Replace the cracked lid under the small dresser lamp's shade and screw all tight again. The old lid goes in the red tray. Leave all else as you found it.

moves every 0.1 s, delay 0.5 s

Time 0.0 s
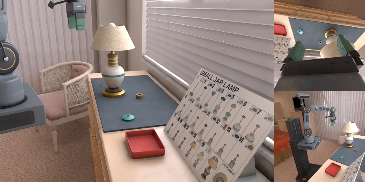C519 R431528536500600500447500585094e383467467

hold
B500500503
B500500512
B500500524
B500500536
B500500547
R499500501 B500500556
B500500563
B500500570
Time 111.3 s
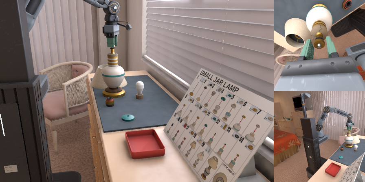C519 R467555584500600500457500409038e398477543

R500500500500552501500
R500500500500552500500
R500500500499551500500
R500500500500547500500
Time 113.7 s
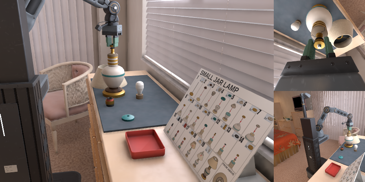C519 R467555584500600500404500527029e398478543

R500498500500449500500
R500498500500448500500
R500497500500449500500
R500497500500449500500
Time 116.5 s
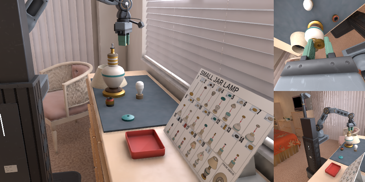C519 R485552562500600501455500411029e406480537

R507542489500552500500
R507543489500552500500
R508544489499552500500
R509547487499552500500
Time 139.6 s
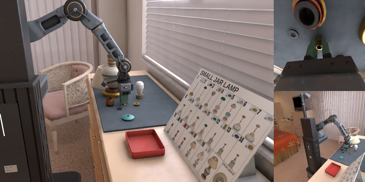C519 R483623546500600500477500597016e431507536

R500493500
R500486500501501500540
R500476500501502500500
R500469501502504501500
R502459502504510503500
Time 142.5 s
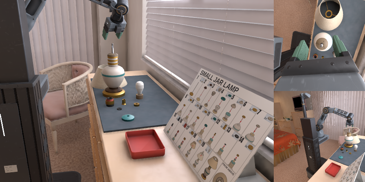C519 R465543587468581549584500554071e404479536

R500532501
R499534500
R500532499
R500525499
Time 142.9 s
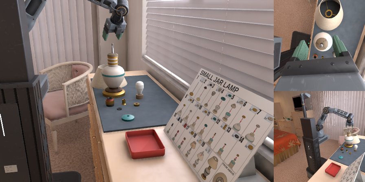C519 R465546587468581549584500554071e405480536

R500517500
R499508500
R499502500
R500500500
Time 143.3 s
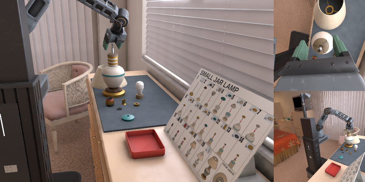C519 R465560587468581550584500554071e409483538

R500500500500500500478
hold
hold
hold
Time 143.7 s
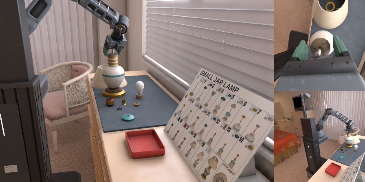C519 R465565587468581550584500554071e411484538

hold
hold
hold
hold
R501493500
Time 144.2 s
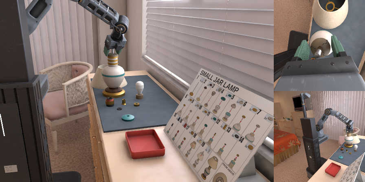C519 R465565587468581550584500554056e411484538

R501485500
R500475500
R500469500
R500466500
R500466500
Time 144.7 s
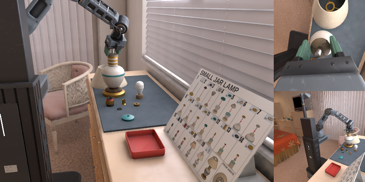C519 R465564587468581550584500554056e410484538

R500471500
R500478499
R502485495500499500500
R504491487500497500500
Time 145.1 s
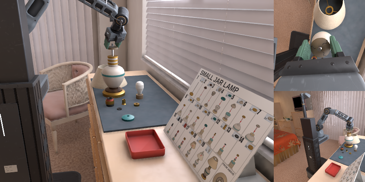C519 R465552587468581549584500554056e406481537

R507495476500493500500
R510498465500489500500
R514500453500484500500
R516502445500479501500
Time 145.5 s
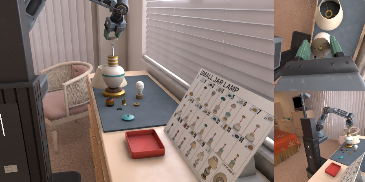C519 R465541586468581549584500554056e404479535

R516505440500474501500
R516508439500470500500
R516511439500467500500
R517515439499464500500
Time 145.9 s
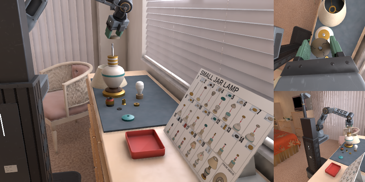C519 R470540571461581544574499567056e408481532

R517520439499461500500
R517523441499459500500
R517527442500457500500
R518531443500455499500
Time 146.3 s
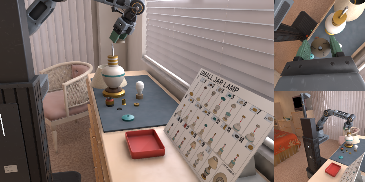C519 R476543545446581524540499592056e420490526

R518533445499454499500
R519533446499454499500
R520533446499453499500
R521531447500454499500
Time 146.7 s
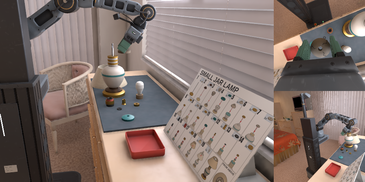C519 R483553519442581490482499598056e429500523

R522529447500454499500
R523530447500455499500
R522529448500457499500
R522528449500460499500
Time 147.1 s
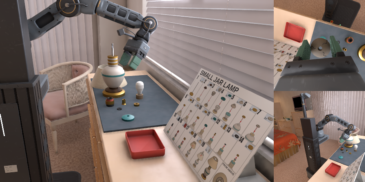C519 R491567495461581456424499565056e430502520

R521529451500463499500
R520530453500467499500
R518531460500473499500
R514531467500479499500
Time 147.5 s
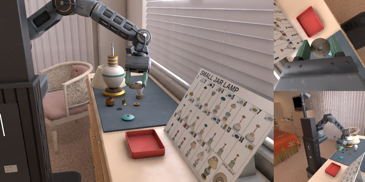C519 R500580472495581442400499507056e428500513

R509529479500485499500
R506525489500489499500
R503519497
R501514500
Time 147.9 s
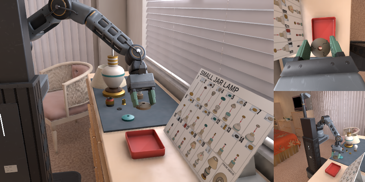C519 R508592452523581446408499460056e429506501

R500507501
hold
hold
hold
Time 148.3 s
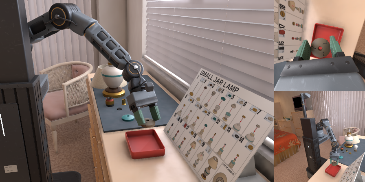C519 R511603445532581451416500446056e431514496

R498504498
R495509497
R493517495
R493522495
R495525497
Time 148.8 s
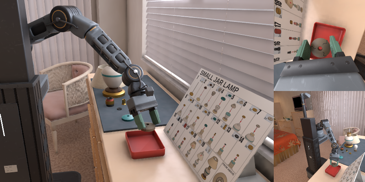C519 R511605446532581451416500446056e432515495

R498523499
R499517500
R500510500
R500505500
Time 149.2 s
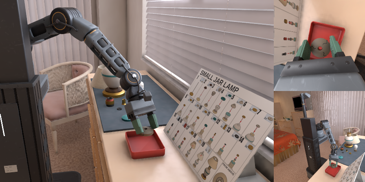C519 R508612444532581451416500446056e432518494

hold
hold
hold
R500500500
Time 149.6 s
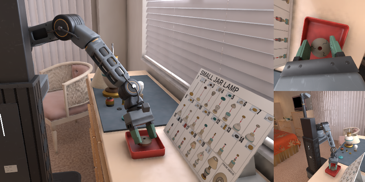C519 R508619443532581451416500446056e434523493

R500502500
R500504500
R500505500
R500505500
R500505500
R500504500
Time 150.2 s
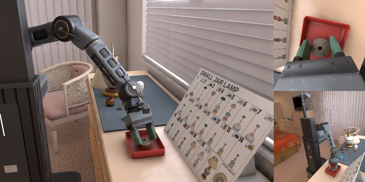C519 R508620443532581451416500446056e434524493

R500500500
hold
hold
hold
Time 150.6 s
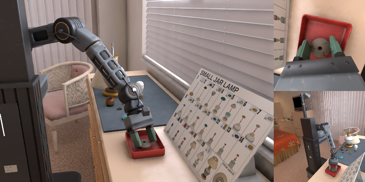C519 R508623443532581451416500446056e434526493

hold
hold
R500500500500500500510
R499500500500500500509
hold
R500500500
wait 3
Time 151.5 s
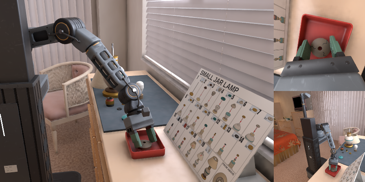C519 R508623443532581451416500446056e434525493

hold
R500492500
R500484500500500500506
R500474500501501499500
R499469503504504498500
R497467511512515495500
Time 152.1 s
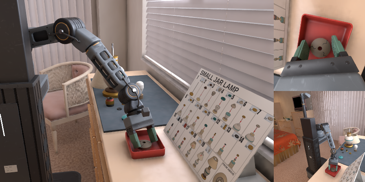C519 R508623443532581451416500446065e434526493

R494471521520527492500
R492476528525536490500
R491481531528541490500
R491487532528544493500
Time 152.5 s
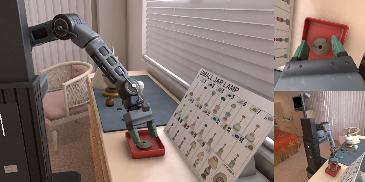C519 R508615444532581451415502447065e432518493

R492490531527545496500
R493492531526547499500
R492493529524547501500
R492495529523548504500
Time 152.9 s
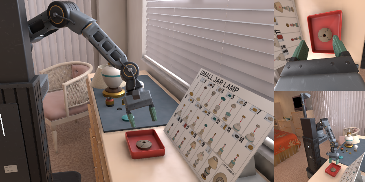C519 R505603453526590465403524491071e428507496

R492496529522548507500
R492498529520548510500
R491500530519548513500
R491503530518548516500
